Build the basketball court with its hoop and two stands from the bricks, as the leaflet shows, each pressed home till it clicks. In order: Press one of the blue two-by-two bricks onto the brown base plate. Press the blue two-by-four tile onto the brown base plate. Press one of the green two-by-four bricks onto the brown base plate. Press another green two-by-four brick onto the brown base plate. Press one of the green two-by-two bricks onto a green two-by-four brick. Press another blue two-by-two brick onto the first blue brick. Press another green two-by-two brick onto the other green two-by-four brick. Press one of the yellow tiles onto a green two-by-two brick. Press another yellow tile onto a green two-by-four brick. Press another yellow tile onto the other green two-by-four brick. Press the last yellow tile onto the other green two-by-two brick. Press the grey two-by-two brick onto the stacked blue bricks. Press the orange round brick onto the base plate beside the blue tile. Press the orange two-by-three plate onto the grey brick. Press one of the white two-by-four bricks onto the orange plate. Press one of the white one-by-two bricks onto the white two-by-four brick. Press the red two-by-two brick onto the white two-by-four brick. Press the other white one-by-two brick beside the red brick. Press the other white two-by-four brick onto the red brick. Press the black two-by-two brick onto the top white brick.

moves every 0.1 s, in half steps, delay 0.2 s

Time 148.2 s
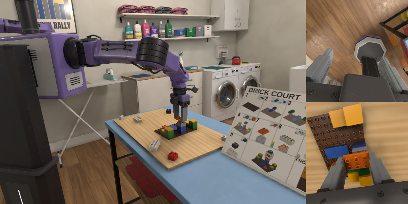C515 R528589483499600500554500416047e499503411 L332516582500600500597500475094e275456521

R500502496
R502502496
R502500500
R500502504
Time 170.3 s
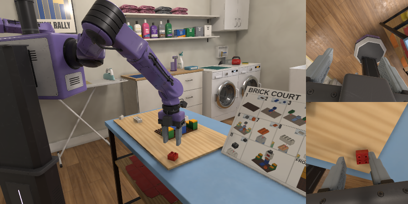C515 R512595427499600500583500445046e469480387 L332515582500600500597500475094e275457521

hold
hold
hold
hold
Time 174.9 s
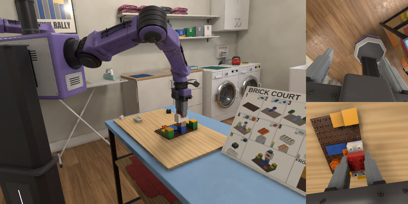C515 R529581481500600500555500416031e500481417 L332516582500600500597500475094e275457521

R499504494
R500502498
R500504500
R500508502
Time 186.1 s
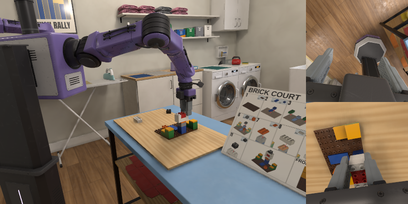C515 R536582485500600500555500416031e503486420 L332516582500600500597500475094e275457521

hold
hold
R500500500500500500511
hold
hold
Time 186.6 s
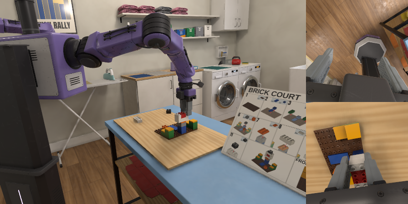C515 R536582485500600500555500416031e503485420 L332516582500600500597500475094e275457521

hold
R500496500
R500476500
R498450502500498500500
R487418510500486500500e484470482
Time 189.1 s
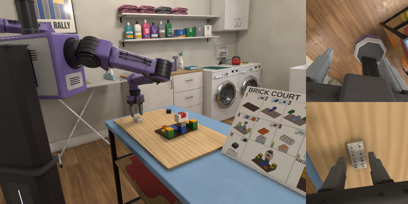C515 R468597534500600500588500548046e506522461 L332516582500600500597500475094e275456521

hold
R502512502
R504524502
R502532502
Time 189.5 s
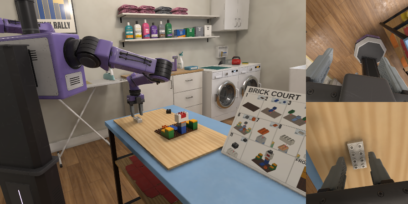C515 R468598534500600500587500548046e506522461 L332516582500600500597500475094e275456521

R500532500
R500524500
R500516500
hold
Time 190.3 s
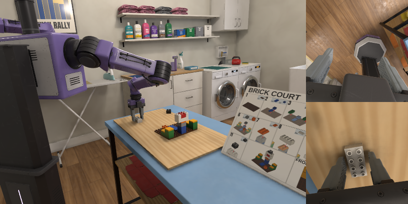C515 R469604534500600500587500549031e505525462 L332516582500600500597500475094e275456521

R502496498500500500490
R509480491500502500490
R520460481500508500500
R548442460500526500500
R575434437500546500500
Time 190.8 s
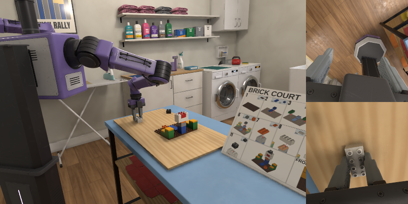C515 R470602533500600500588500548031e506522460 L332516582500600500597500475094e275456521

R597434416500564500500
R605440405500578500500
R609444402498586500500
R609444402498592500500
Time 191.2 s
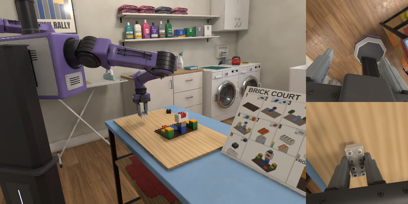C515 R482591523500600501597500522031e510508445 L332516582500600500597500475094e275456521

R611444404498596500500e475390410
R611446402498596500500
R611446402498594500500
R611446402500588500500
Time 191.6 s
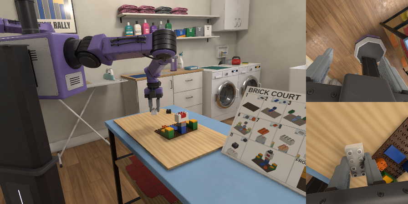C515 R501582506500600500595501468031e506489428 L332516582500600500597500475094e275457521

R611452404500580500500e456442437
R604464407500566500500e462454452
R584490427498546498500
R557512451498526498500
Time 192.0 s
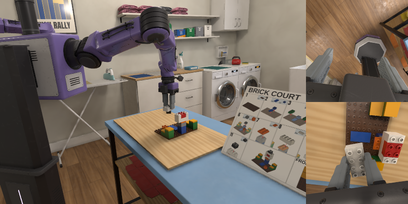C515 R520573489499600501567501426031e499478417 L332515582500600500597500475094e275457521

R529518474
hold
hold
R500500500
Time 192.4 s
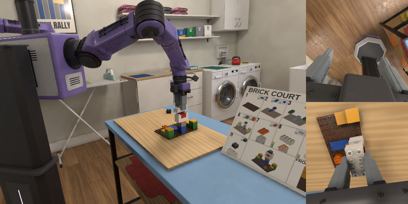C515 R529574481500600500554500416031e498477415 L332516582500600500597500475094e275457521

hold
hold
R500508502
R500512504500498500500
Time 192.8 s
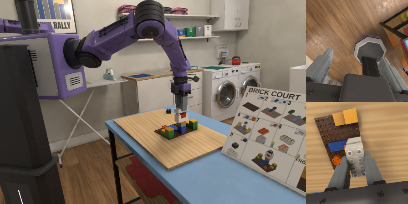C515 R529574481500600500554500416031e498477415 L332516582500600500597500475094e275457521

R498512502
R498506498
R500502496
R502502498
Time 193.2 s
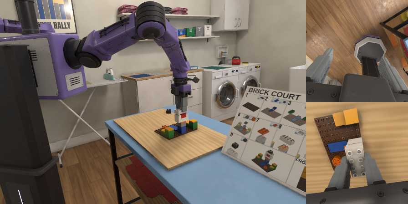C515 R529576481500600500555500416031e498478416 L332516582500600500597500475094e275457521

hold
R502502502
R500508502
R500514500
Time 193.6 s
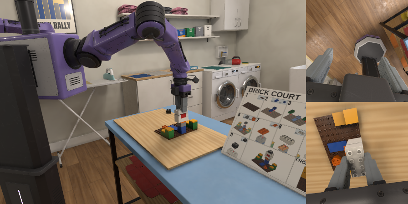C515 R529576481500600500555500416031e498478416 L332516582500600500597500475094e275457521

R500520500
R500526500
R500532500500500502500
R500534500
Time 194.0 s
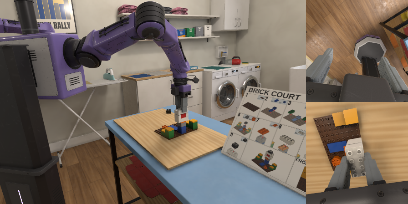C515 R529576481501600500555500416031e499479416 L332516582500600500597500475094e275457521

R500518500
R500504500
R500502500
hold
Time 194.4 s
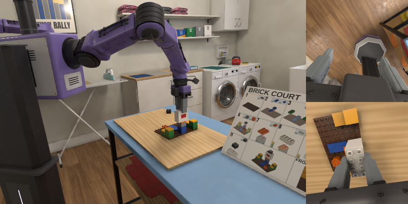C515 R529577481501600500555500416031e499479416 L331516582500600500597500475094e275457521

hold
hold
hold
hold
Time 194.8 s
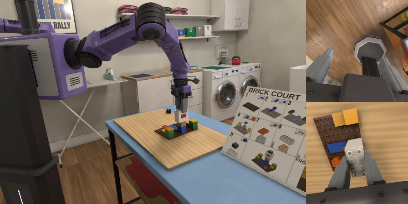C515 R529577481500600500555500416031e498479416 L332516582500600500597500475094e275457521

hold
R500500500500500500500
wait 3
R500500500500500500511
hold
hold
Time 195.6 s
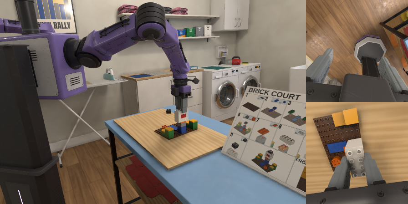C515 R529577481500600500555500416034e498479416 L332516582500600500597500475094e275457521

hold
R500492500
R500468502
R498442516500504500500
R494420547500510500500
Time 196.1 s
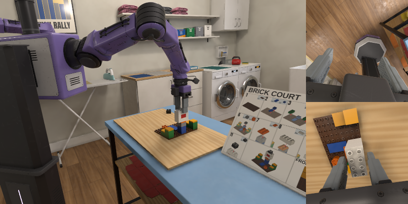C515 R529575481500600500555500416042e498478415 L332516582500600500597500475094e275457521

R488424584500518500504e520510530
R484460621500526502500e544540563
R481502643500532502500
R480532655500538502500
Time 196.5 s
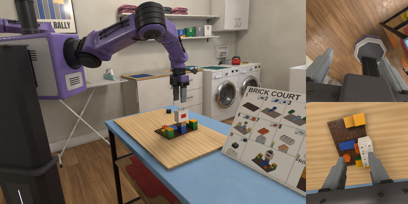C515 R528563493500600500547500412046e500480419 L332515582500600500597500475094e275457521

R480544655500540500500
R478546656500542500500
R477546656500542498500e514618635
R477544658502542498500e497602643
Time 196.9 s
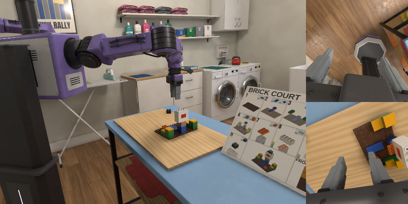C515 R525569519499600500526500404046e509499438 L332516582500600500597500475094e275457521

R479546658502540498500e482584649
R480552655502538498500
R481564645500536498500
R483584625500530498500
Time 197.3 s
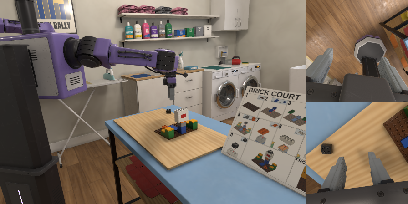C515 R521577545499600500502500400046e507515463 L332516582500600500597500475094e275457521

R487598594502524498500
R493594557
R499574526
R501542508
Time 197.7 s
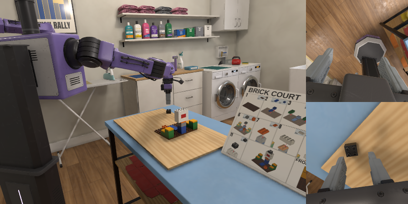C515 R519592563499600499487499401046e498523483 L332516583500600500597500475094e275457521

hold
R502504500
R502500500500500498500
hold
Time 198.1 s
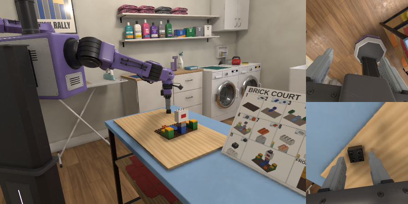C515 R519597564499600500486500401046e496525485 L332515582500600500597500475094e275457521

hold
R502514502
R502526502
R502536502
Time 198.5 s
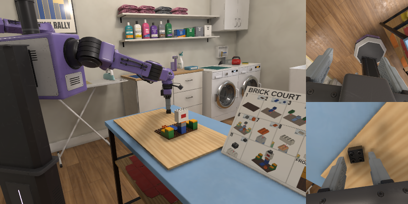C515 R519598564500600500486500401046e495525486 L332516582500600500597500475094e275457521

R500534502
R500526500
R500518500
R500508500
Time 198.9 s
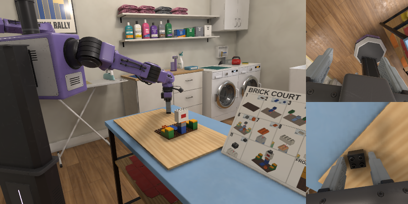C515 R519604565500600500486500401046e493527488 L332516582500600500597500475094e275457521

R500502500500500500460
R500498500500502500460
R500498500500502500468
hold
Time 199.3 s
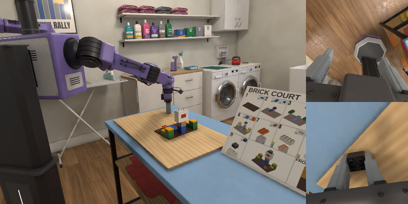C515 R519605565500600500486500401031e493528488 L332516582500600500597500475094e275457521

R502496498500500500500
R503480492
R503462477500496500500
R506444447500490500500
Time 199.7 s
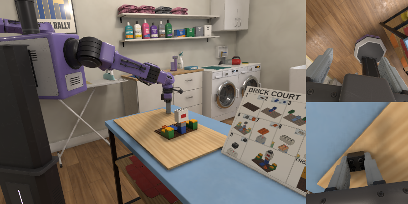C515 R519604564500600500485500401031e493527487 L332516582500600500597500475094e275457521

R510434414500482500500
R514434385500474502500
R514436369498468502500e556448362
R516442363498464502500
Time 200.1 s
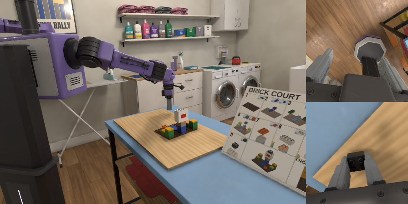C515 R521594553501600501494501400031e503522472 L332516582500600500597500475094e275457521

R513444361498462502500
R516444363498460502500
R516444363498460500500
R515444361498460500500
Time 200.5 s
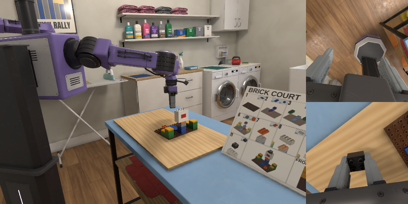C515 R524584530500600501516501401031e510510449 L332516582500600500597500475094e275457521

R515444361498460502500
R515444361498462502500e466386399
R516444363498464502500e452388405
R516452365500468500500
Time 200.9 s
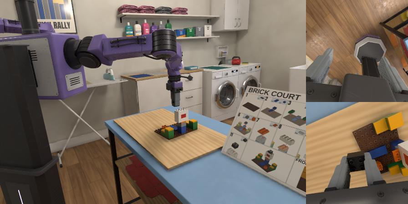C515 R526574506500600500538500408031e507491430 L332516582500600500597500475094e275457521

R515464373500472500500
R512488402500482502500
R508510433498490502500
R506518465
